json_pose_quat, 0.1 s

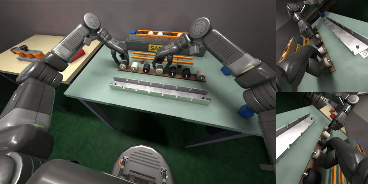R 579 10 42, 0 9 -100, 0 100 9, 24, tips 15 19 125, 15 74 125, 6 43 74, -10 40 66, -22 39 60. L 579 226 42, 0 -9 -100, -1 100 -9, 24, tips 15 -19 125, 15 -74 125, 6 -44 75, -10 -40 66, -21 -39 60. Base. Camera 164 21 388, 55 17 -82, 23 -97 -4
{"right": {"position": [0.579, 0.010, 0.042], "rotation": [0.001, 0.001, -0.999, -0.047], "gripper": 0.024, "thumb": [0.015, 0.019, 0.125], "index": [0.015, 0.074, 0.125], "middle": [0.006, 0.043, 0.074], "ring": [-0.010, 0.040, 0.066], "little": [-0.022, 0.039, 0.060]}, "left": {"position": [0.579, 0.226, 0.042], "rotation": [0.002, 0.005, -0.999, 0.047], "gripper": 0.024, "thumb": [0.015, -0.019, 0.125], "index": [0.015, -0.074, 0.125], "middle": [0.006, -0.044, 0.075], "ring": [-0.010, -0.040, 0.066], "little": [-0.021, -0.039, 0.060]}, "base": [0.000, 0.000, 0.000]}

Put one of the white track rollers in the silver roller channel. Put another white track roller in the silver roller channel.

{"right": {"position": [0.580, 0.010, 0.036], "rotation": [0.001, 0.000, -0.999, -0.047], "gripper": 0.019, "thumb": [0.015, 0.023, 0.125], "index": [0.015, 0.070, 0.125], "middle": [0.007, 0.043, 0.074], "ring": [-0.010, 0.041, 0.066], "little": [-0.021, 0.038, 0.059]}, "left": {"position": [0.579, 0.226, 0.037], "gripper": 0.019, "thumb": [0.015, -0.023, 0.125], "index": [0.015, -0.070, 0.125], "middle": [0.007, -0.044, 0.074]}}
